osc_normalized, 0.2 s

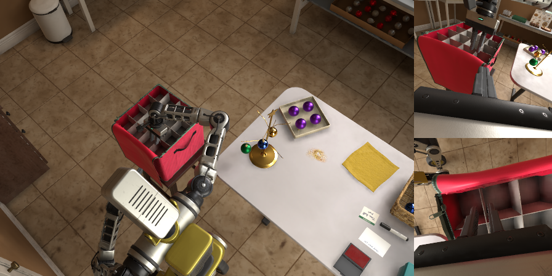R 423 -341 952, 2 26 -97, 100 -7 1, 20. L 340 -157 1025, 25 -92 -31, -96 -26 0, 0. Base. Camera -355 211 2569, 31 -38 -87, -81 -59 -3

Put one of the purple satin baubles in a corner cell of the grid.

[-0.060, 0.009, 0.191, 0.000, 0.000, 0.000, 0.05, -0.006, 0.009, 0.006, 0.000, 0.000, 0.000, 1.00, 0.000, 0.000, 0.000]
